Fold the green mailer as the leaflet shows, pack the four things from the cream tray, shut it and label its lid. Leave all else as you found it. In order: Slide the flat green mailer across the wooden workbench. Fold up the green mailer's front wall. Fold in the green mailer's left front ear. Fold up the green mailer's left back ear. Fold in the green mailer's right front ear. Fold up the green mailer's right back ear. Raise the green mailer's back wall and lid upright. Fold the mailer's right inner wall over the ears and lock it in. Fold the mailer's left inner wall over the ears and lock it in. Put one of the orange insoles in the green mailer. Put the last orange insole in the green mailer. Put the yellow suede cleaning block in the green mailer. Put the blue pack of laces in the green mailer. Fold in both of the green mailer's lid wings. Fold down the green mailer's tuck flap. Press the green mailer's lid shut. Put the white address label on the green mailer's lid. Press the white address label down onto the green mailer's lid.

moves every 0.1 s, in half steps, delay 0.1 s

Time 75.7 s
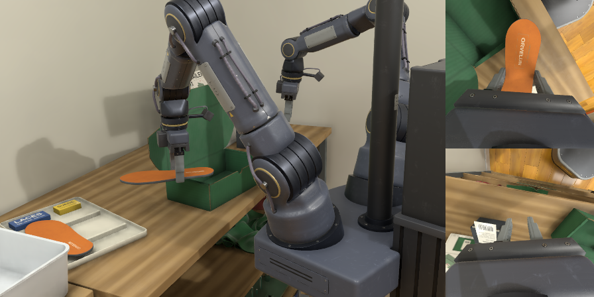C518 R545607671491599509478507403032e608521618 L465615569497600501532502405060e484512506

L573498575502442498500e511506564
L566500580502444500500e515510571
L557502583502446500500e520514575
L553504586502452500500e523520580
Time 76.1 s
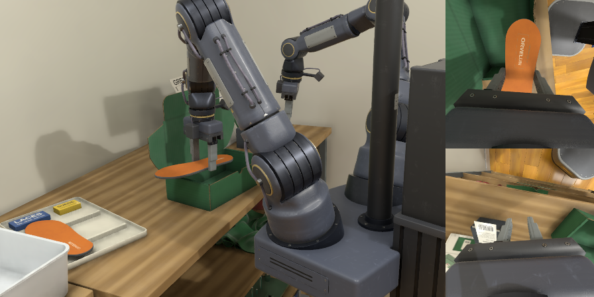C518 R545607671491599510478507403032e608521618 L479615583497600501565502424060e488513520

L546508589502472500500e521528582
L540514590e517536581
L528528578
L514544558500500500500
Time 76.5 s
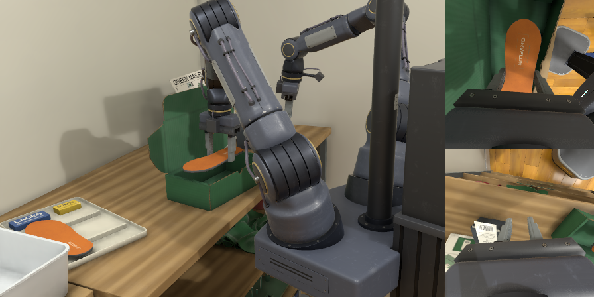C518 R545607671491599509478507403032e608521618 L490617603497600500584503445060e492519537

L506562531
L501572508502500500500
L498570498
L499558496
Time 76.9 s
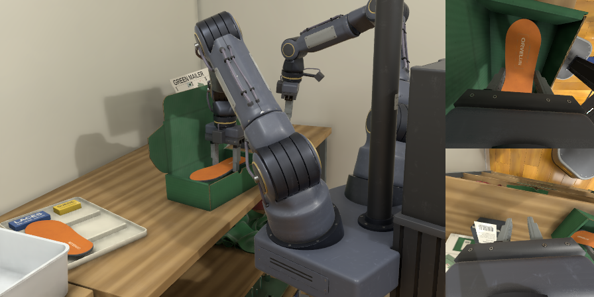C518 R546607671491599509478507403032e608521618 L493630614497600500584503446060e493527549

L499544496
L499530496
L498516498
L500504498
